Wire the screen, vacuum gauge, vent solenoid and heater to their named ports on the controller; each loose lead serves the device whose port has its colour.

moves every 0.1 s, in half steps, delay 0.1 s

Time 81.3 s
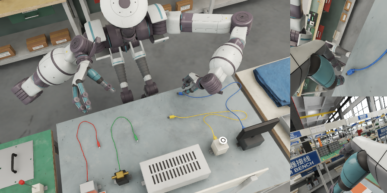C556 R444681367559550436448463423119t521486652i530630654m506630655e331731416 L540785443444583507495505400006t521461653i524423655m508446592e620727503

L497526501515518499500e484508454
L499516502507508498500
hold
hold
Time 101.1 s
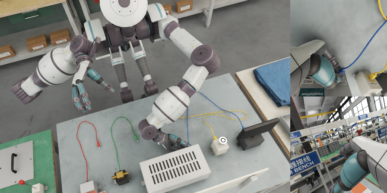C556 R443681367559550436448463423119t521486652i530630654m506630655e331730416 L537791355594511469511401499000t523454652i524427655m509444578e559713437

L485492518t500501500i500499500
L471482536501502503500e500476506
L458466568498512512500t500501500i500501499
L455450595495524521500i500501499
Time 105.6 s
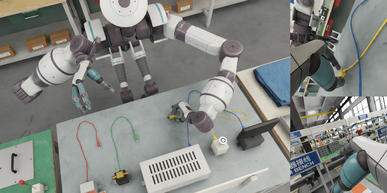C556 R443681367559550436448463423119t521486652i530630654m506630655e331730416 L523796404442581506510514401012t521465653i523419655m509445593e602739469

L500510500
L500512500
L500500500
hold
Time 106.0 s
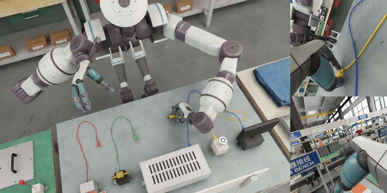C556 R444681367559549436448463423119t521486652i530630654m506630655e331730416 L523797404442581505510513401012t520464653i523419655m509445593e603740470

hold
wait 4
L498502499t500497500i500504500
Lt501497500i501504499
L498502499t501486497i502514496m500500497
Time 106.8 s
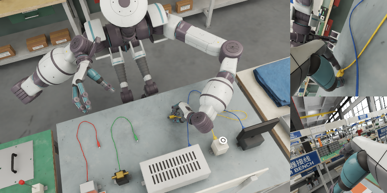C556 R443681367559550436448463423119t521486652i530630654m506630655e331730416 L522797404442581505510514401010t521463653i523421655m509445593e602740469

Lt503476493i504523492m500501496
L500502500t503476492i504523492
Lt502485495i502514495m500500496
Lt501491498i501508498m500500496
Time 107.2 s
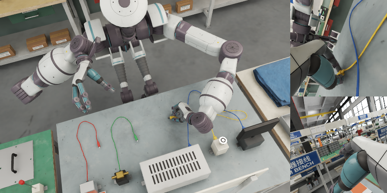C556 R443681367559550436448463423119t521486652i530630654m506630655e331730416 L522797404442581505510514401000t521456652i525428653m509446589e602740469

Lt502493498i501506498m500500496
Lt502492498i501507498m500500496
L498500499t503483494i503516494m500500496
Lt504476491i504523490m500500496
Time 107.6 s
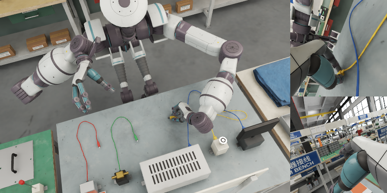C556 R443681367559550436448463423119t521486652i530630654m506630655e331730416 L522797404442581505510514401000t521457652i524427654m509446584e602740469

L498502499i504524490m500500497
Lt504474490i505526489m500499497
Lt504473490
Lt505470487i506529486
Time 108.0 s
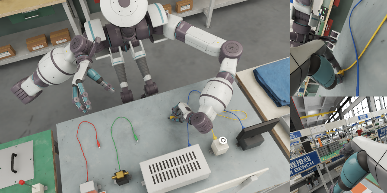C556 R443681367559549436448463423119t521486652i530630654m506630655e331730416 L522797404442581505510514401000t521456652i524428653m509445579e602741469

Lt505469487i506530486m500499499
hold
L500496500
L498478499
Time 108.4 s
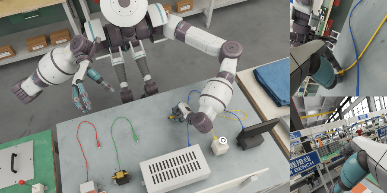C556 R443681367559550436448463423119t521486652i530630654m506630655e331730416 L522796404442581506510514401000t521456652i524429653m509444578e602741469

L493458496498498499500
L465446478486486497500e500470500
L434446457476472496500e501462503
L419448441468464493500e494460494
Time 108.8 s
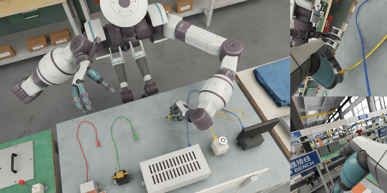C556 R444681367559550436448463423119t521486652i530630654m506630655e331730416 L515787398444582492520504402000t521456652i524429653m509444578e602735469

L420458431467460491500e492460493
L427466422466458488500e489460490
L437474419465456486500e484454486
L446478416465456484500e477446482
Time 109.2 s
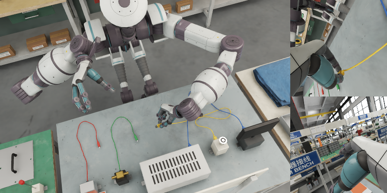C556 R444681367559550436448463423119t521486652i530630654m506630655e331730416 L500779381459581458547479414000t521456652i524429653m509444578e599726466

L457482416467456480500
L468492421468456476500
L479496425470456475500e460432476
L490500431473456474500e446422471
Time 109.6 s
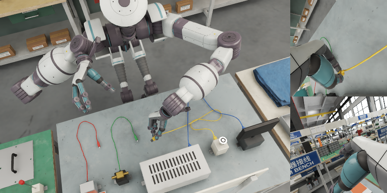C556 R443681367559550436448463423119t521486652i530630654m506630655e331730416 L494776361494572431566451444000t521456652i524429653m509444578e591713460

L498504438474456470500
L505508449477456467500
L510512457480456466500t506469487
L517518468484456465500
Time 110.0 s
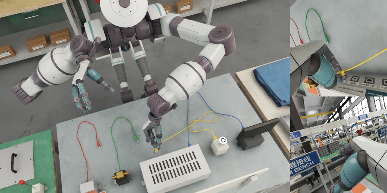C556 R443681367559550436448463423119t521486652i530630654m506630655e331730416 L497778350533558425565429474000t521456652i524429653m509444578e576697453

L520520479487456464500e419468458
L522524491489456463500e426492456
L523528501492456461500e430518451
L527532509495456460500e442548448
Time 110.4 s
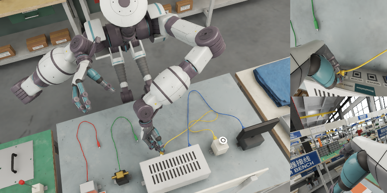C556 R443681368559549436448463423119t521486652i530630654m506630655e331730416 L502781350564543436551414494000t520456652i524429653m509444578e560695443

L526534517498456461500e441558448
L521536530502456463500e440558452
L515532537504458463500e441558457
L511526523503470473500
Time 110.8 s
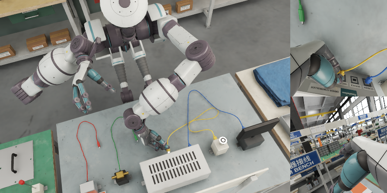C556 R444681367559550436448463423119t521486652i530630654m506630655e331730416 L508788356589523460527404505000t520456652i524429653m509444578e549707434

L508518503501484485500t508469486
L506510496500492494500
hold
hold
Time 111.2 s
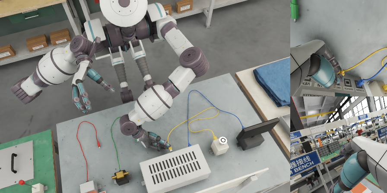C556 R444681367559550436448463423119t521486652i530630654m506630655e331730416 L509790357593517468520402507000t521456652i524429653m509444578e545710431

hold
L506504494504500495500
L515508486505500491500
L514508484506498489500
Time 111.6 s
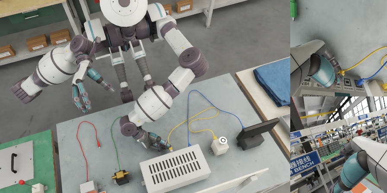C556 R443681367559550436448463423119t521486652i530630654m506630655e331730416 L511791355594514468516401504000t521456652i524429653m509444578e543711431

L509506486506498489500
L504504493
hold
hold
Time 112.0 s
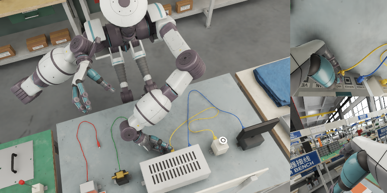C556 R443681367559549436448463423119t521486652i530630654m506630655e331730416 L512791353594511469513401502000t521456652i524429653m509444578e541713430

hold
hold
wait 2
L499502496499498497500
L500502494
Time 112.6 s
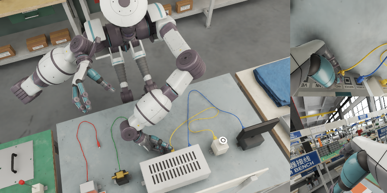C556 R444681367559549436448463423119t521486652i530630654m506630655e331730416 L512791353595511470512401503000t521456652i524429653m509444578e541713429

L500502494
hold
L501502496498500499500
L502502494
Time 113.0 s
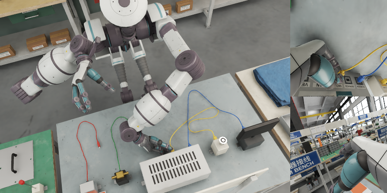C556 R443681367559549436448463423119t521486652i530630654m506630655e331730416 L512791353595511470512401503000t521456652i524429653m509444578e540713429

hold
L502502494
L502502494
L502502494
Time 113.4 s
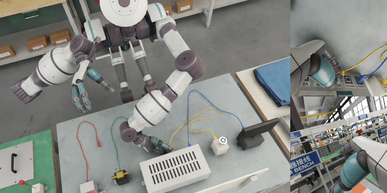C556 R443681367559549436448463423119t521486652i530630654m506630655e331730416 L512791352595511470512401503000t522456652i524429653m509444578e540713429

L500502500500500500500
hold
hold
hold
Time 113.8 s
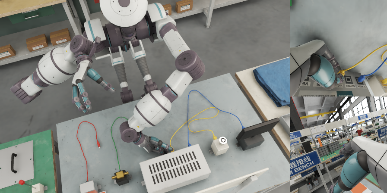C556 R443681367559549436448463423119t521486652i530630654m506630655e331730416 L512791352595511470513401503000t522456652i524429653m509444578e540713429

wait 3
L500502500499500497500
L498502499
L495502496
L492504493
L489504494
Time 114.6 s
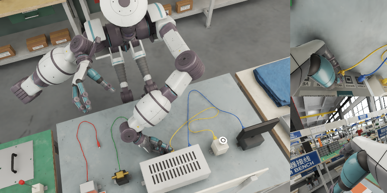C556 R444681367559549436448463423119t521486652i530630654m506630655e331730416 L512791351595511470512401503000t522456652i524429653m509444578e539714429

L489504494
L497504497503500497500
L505506498506500494500
L509506499509500492500
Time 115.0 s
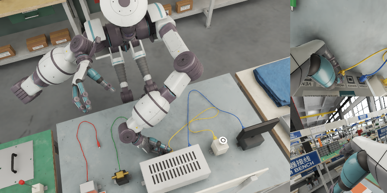C556 R443681367559549436448463423119t521486652i530630654m506630655e331730416 L511791351595510470511401501000t522457652i524429653m509444578e537715428

L511504498507500492500
L506504496496500499500
L501504492485500506500
L501502490491500501500
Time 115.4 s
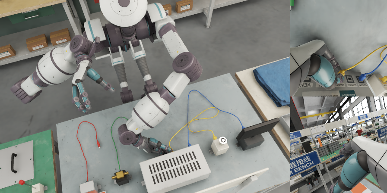C556 R443681367559549436448463423119t521486652i530630654m506630655e331730416 L511791351595511470512401500000t522457652i524429653m509444578e539715428

L504502489505500491500
L506502487505502491500
L508502488496500501500
L503502499500500500500
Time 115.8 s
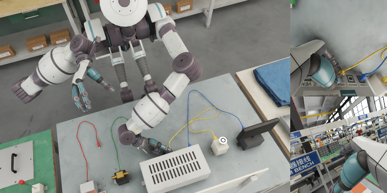C556 R443681367559549436448463423119t521486652i530630654m506630655e331730416 L511791350595510470511401500000t523456652i525429653m509444578e538715428

L501502498504500493500
hold
hold
L501502498
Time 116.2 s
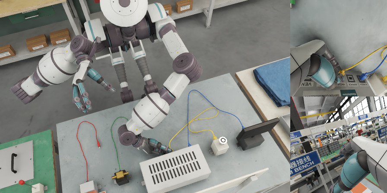C556 R443681367559549436448463423119t521486652i530630654m506630655e331730416 L511791350595510470510401498000t522456652i524429653m509444578e537716428

hold
hold
L503500492499500496500
L510500484
L514500477
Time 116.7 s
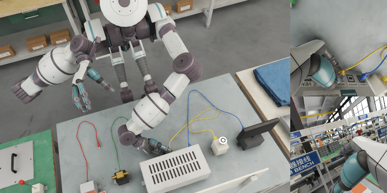C556 R443681368559549436448463423119t521486652i530630654m506630655e331730416 L511791349595510470509400497000t523456652i525429653m509444578e536716428

L518500472t503468487
L521500469
L522502467
L524502468
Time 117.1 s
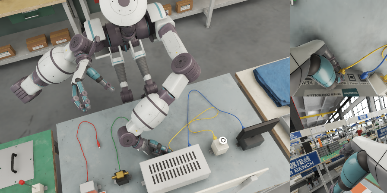C556 R443681368559549436448463423119t521486652i530630654m506630655e331730416 L511791348595510471509400497000t526455652i525428654m509444578e535717427

hold
hold
L524502474
L522502480
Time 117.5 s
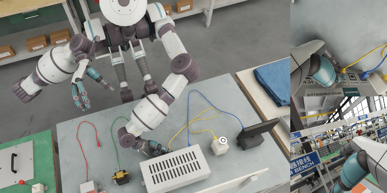C556 R443681368559549436448463423119t521486652i530630654m506630655e331730416 L511791348595509471509400497000t528454651i525427654m509444578e535717427

L517502487
L513502492
L510502497
L507502498
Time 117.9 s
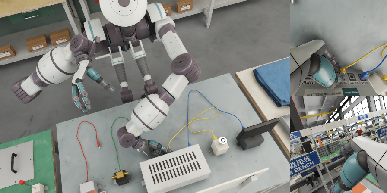C556 R443681367559549436448463423119t521486652i530630654m506630655e331730416 L511791348595509471509400497000t526454651i524427654m509444578e536717427

hold
hold
L513502487e496498499
L518502479e496500499
L522502474e498502499
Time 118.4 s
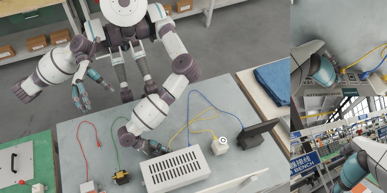C556 R443681368559549436448463423119t521486652i530630654m506630655e331730416 L511791348595509471509400498000t526454652i524427654m509444578e535717427

L525502469e500502500
L529502465
L531502464
L531504466
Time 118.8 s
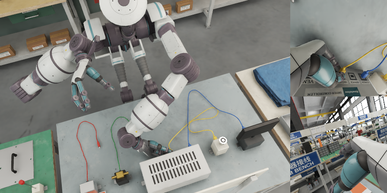C556 R443680369559549436448463423119t521486652i530630654m506630655e330730417 L512791347595509471509400497000t529453651i525426654m509444578e534717427

L529504470
L529504472
L528502474
L523502482
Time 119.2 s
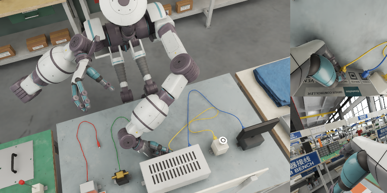C556 R443680368559549436448463423119t521486652i530630654m506630655e331730416 L512791346595510471509401496000t530452651i525426654m509444578e534717427

L518502489
L514504496
L510504501
L509504499
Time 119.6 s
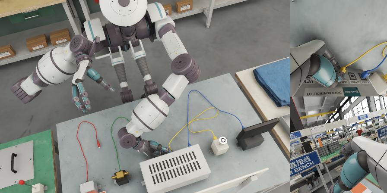C556 R443681367559549436448463423119t521486652i530630654m506630655e331730416 L512791347595510471509400498000t528453651i524426654m509444578e536717427

hold
hold
L508502501t499485495i503518494
L507502504t501500500i500501500
Lt500501500i500499500
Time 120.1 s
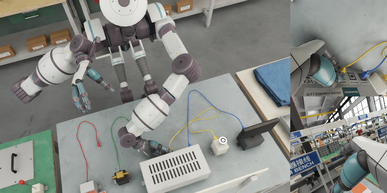C556 R443681367559549436448463423119t521486652i530630654m506630655e331730416 L512791348595509471509400498000t528454652i524425655m509444578e536716427

hold
L507502504497502503500t500500499i500499499
L508504509493502508500
L508504513492502510500t501501500i500498500e530490510
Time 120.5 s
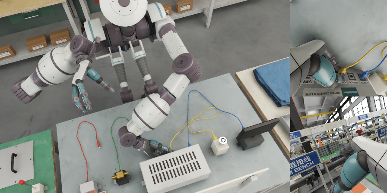C556 R443681367559549436448463423119t521486652i530630654m506630655e331730416 L513791348595512470513401501002t528456652i524424654m509444578e540716428

L507506515492502510500e532486513
L507506515492502510500t501500500i500497500
L506506513492502510500
L504504508t501498499
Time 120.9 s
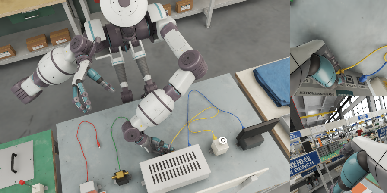C556 R443681367559549436448463423119t521486652i530630654m506630655e331730416 L514791351593518468520402505003t528458652i524424654m509444578e546713431

L501506504497500501500i500496500
hold
L499506502
Lt494501501i500501500m500502514
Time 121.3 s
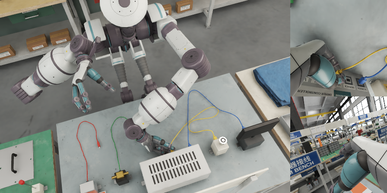C556 R443681367559549436448463423119t521486652i530630654m506630655e331730416 L514791351593519468523403507003t528457651i524424654m509444578e548713432

L500508506t495490497i502512496m500502511
L501510509503500499500t498477492i504524491m500501506
L502508507t503469486i506529487m500500496
Lt504469487i505527488m500500496
